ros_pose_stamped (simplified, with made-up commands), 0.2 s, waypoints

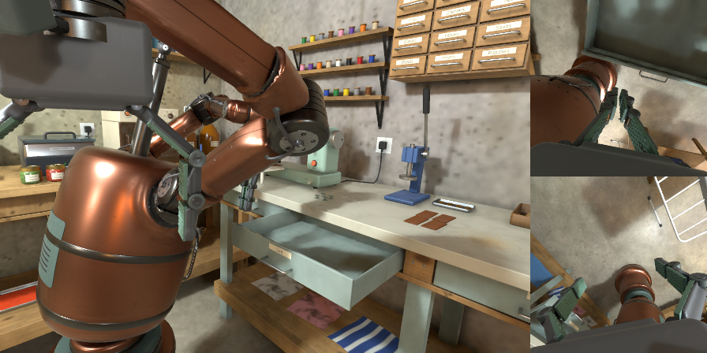R -143 -621 1083, 0 0 -100, -96 29 0, 138. L 335 -236 940, -15 1 -99, 0 -100 -1, 7. Camera -198 -889 1200, 67 72 -20, 74 -68 4
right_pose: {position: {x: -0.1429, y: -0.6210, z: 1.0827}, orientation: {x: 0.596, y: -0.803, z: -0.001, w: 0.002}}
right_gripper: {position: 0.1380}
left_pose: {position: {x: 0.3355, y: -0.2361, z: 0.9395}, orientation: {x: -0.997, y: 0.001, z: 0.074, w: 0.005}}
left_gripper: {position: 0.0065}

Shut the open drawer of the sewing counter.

right_pose: {position: {x: -0.1428, y: -0.6208, z: 1.0829}, orientation: {x: 0.596, y: -0.803, z: -0.001, w: 0.001}}
left_pose: {position: {x: 0.2961, y: -0.2931, z: 0.9151}, orientation: {x: -0.993, y: 0.002, z: 0.114, w: 0.001}}
left_gripper: {position: 0.0000}
